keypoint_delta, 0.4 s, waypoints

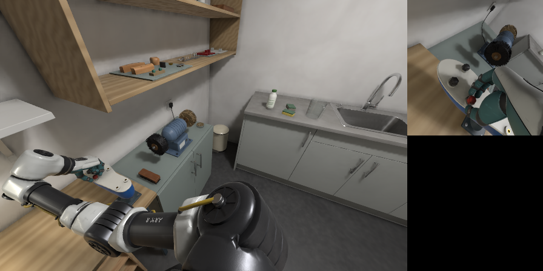R -466 510 390, 0 100 1, 28 -1 96, 21, tips 16 29 124, 23 63 125, 7 65 126, -10 41 57, -22 41 52. Base. Camera 1535, 0 60 80, 100 -1 0

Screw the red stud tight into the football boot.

R502501501533499500462500498t499500500i500502500m500500500r500499505l501499506 B500500500
